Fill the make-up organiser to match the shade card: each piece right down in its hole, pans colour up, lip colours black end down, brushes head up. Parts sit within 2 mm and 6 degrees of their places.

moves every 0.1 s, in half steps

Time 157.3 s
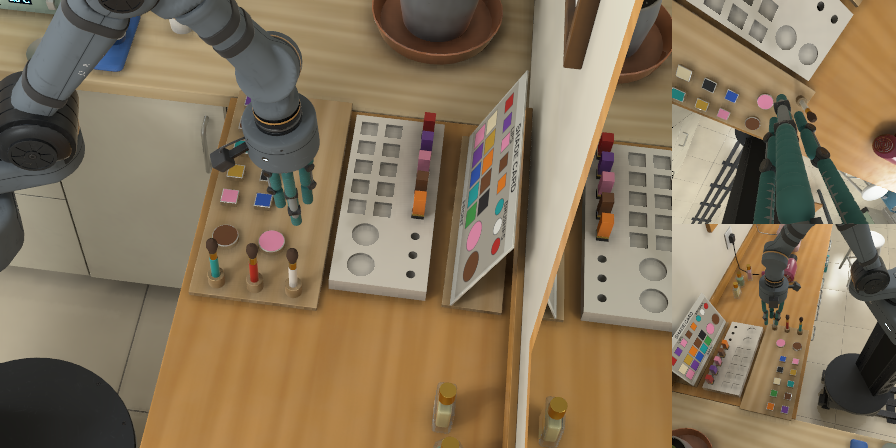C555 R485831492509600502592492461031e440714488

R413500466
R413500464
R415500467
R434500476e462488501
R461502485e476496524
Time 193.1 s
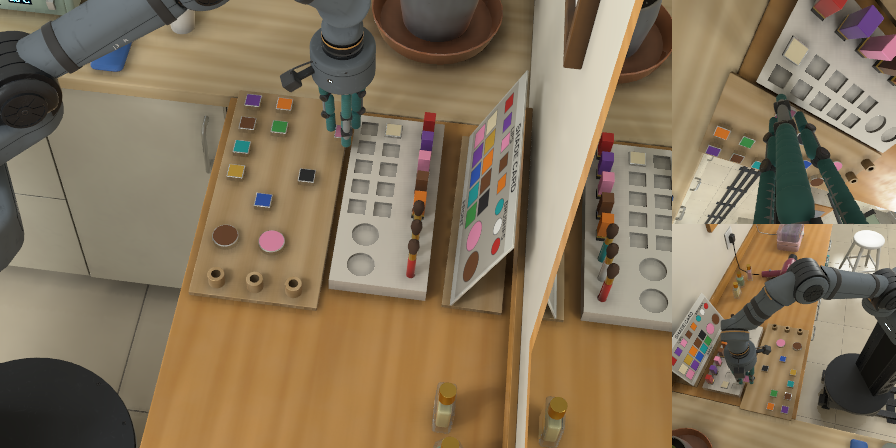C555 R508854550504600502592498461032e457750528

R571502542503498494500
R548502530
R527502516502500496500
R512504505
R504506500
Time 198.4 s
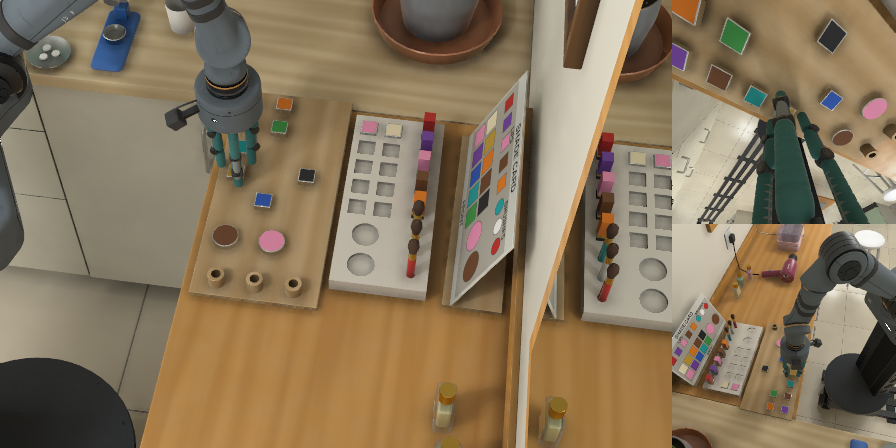C555 R462861534501600501592499462042e439733526

R500506500
R500502500
R500502500
hold
hold
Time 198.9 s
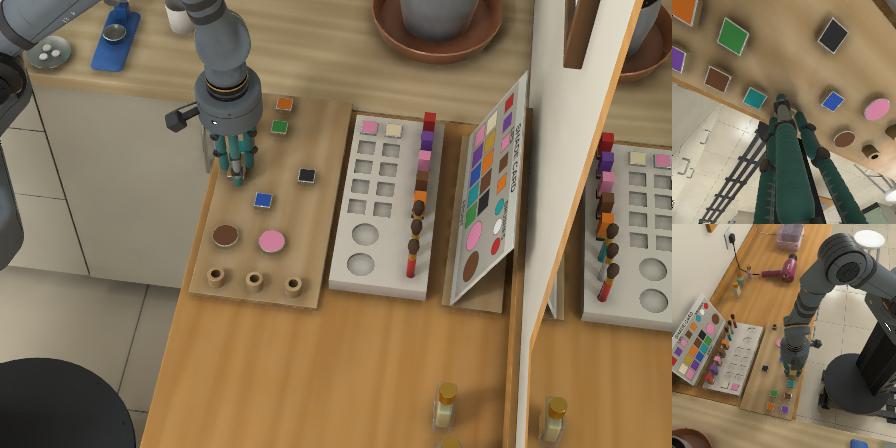C555 R462862534502600501592499461032e439734526

R500502500500500500494
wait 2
R506490501
R516476503
R542466508500500498500
R565464510
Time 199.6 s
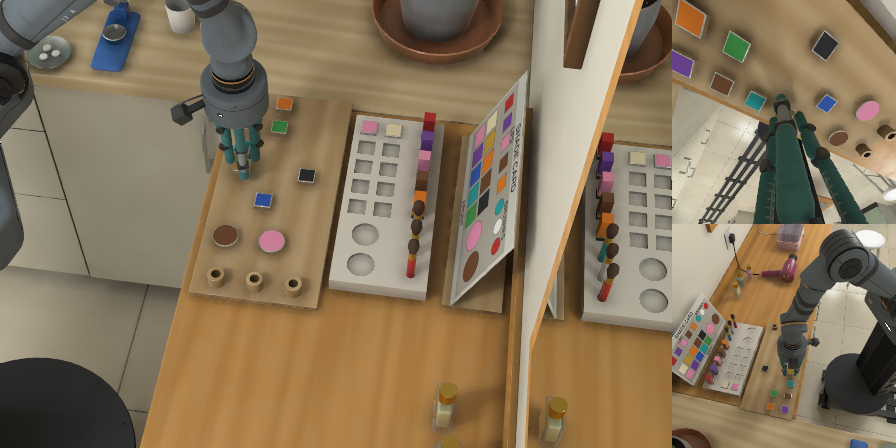C555 R467857535502600501592498461032e439732526

R585474513502500498500
R597490514502500496500
R601498517503500494500
R599500516503500494500
R599500516504500494500
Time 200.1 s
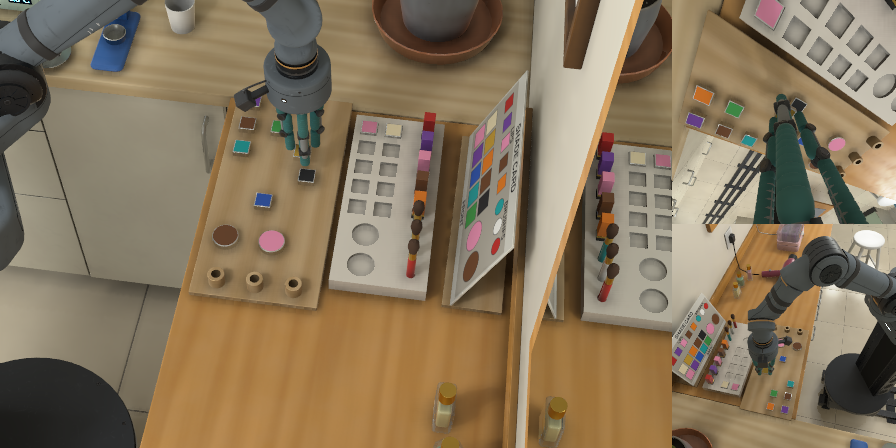C555 R492853539504600502592497461032e449738524

R601500517504500494500
R603502517504500494500
R601502517503500494500
R591502514503500494500
R577500513
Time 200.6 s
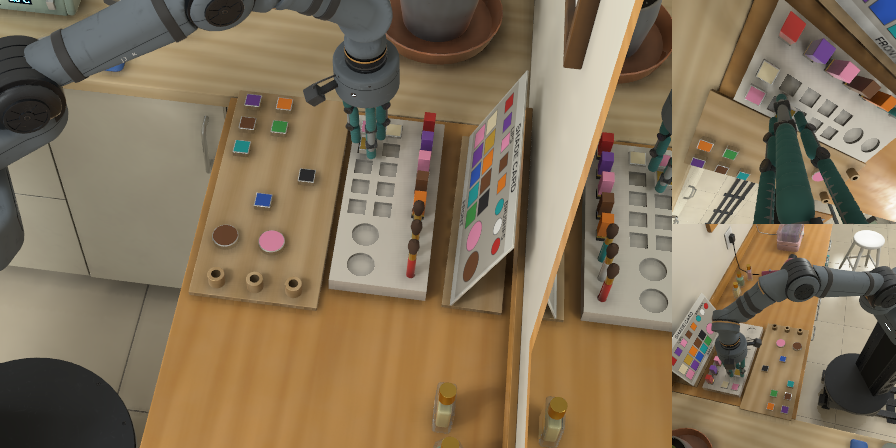C555 R519854543507600503592495460031e463756522

R551502508504500494500
R526504504
R510502503
R504502502
R502504502
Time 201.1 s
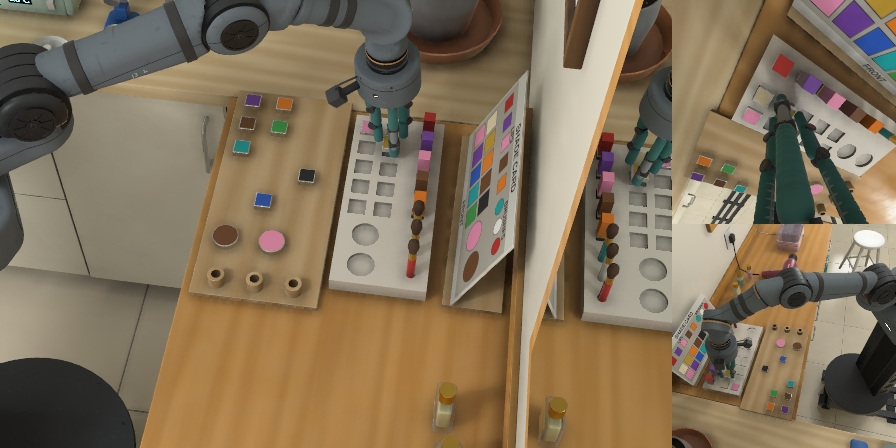C555 R526854544509599505592494460031e466763521

R500504500
R500502500
hold
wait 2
R500502500
R500506500
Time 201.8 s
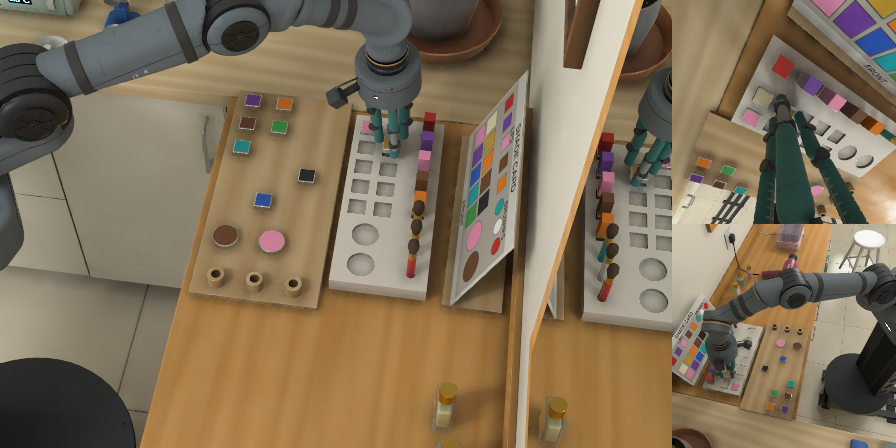C555 R526855544509599505592493460031e466763521

R500510500
R500512500
R500510500
R500508500
R500506500
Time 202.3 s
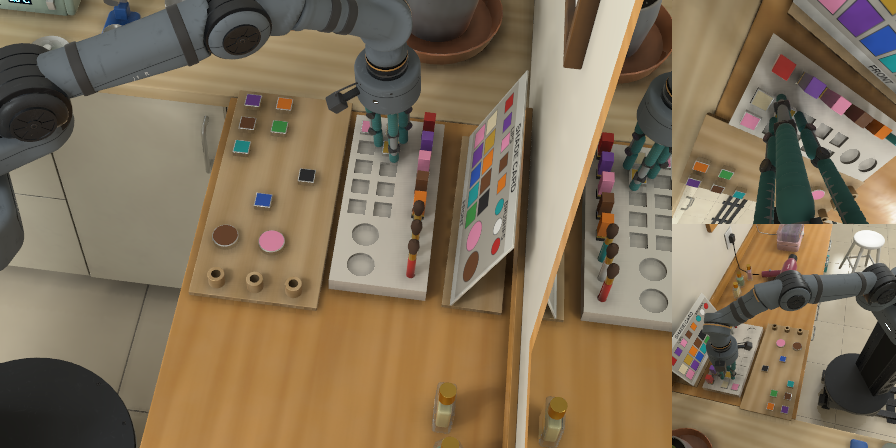C555 R526858544509599505592493460031e467765521

hold
hold
R500500500500500500510
R500500500500500500506
hold
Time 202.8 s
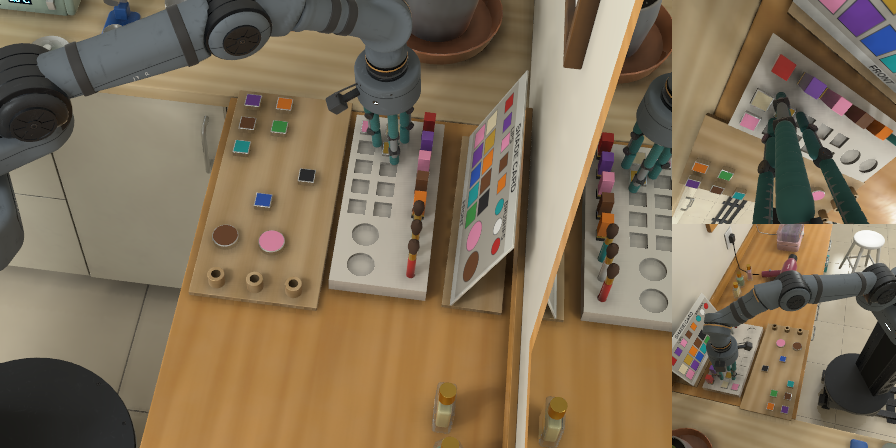C555 R526858544509599505592493460041e467765521

hold
R498496500
R496488502
R485482507500500500504
R465480515498500502500
